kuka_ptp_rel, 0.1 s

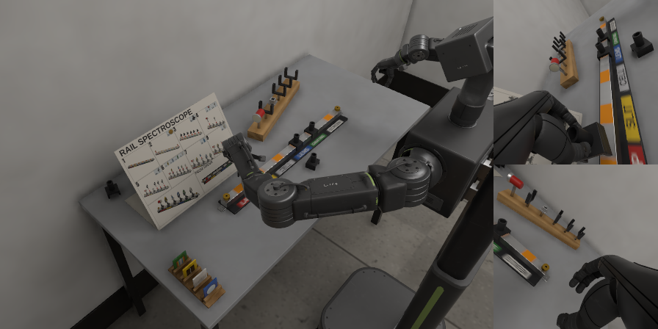R joints 99 95 -99 124 69 -59 35, 439 -390 212, 0 0 -100, 100 0 0, 37, tips 13 15 105, 20 64 105, 6 64 105, -8 34 56, -18 33 50. L joints 80 53 -92 84 105 -46 -34, 579 229 116, 0 0 -100, -57 82 0, 9, tips 12 -24 104, 13 -53 105, 6 -38 52, -8 -36 47, -18 -35 43. Torso joints 782. Base. Camera -100 952 1113, 48 -52 -71, -73 -68 -1

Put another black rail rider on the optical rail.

R: PTP_REL {A1 0.02, A2 0.02, A3 0.02, A4 0.05, A5 0.00, A6 -0.04, A7 0.02}
L: PTP_REL {A1 -1.01, A2 -2.18, A3 0.50, A4 -1.54, A5 0.75, A6 -0.80, A7 -3.29}
L: GRIP(0.0)
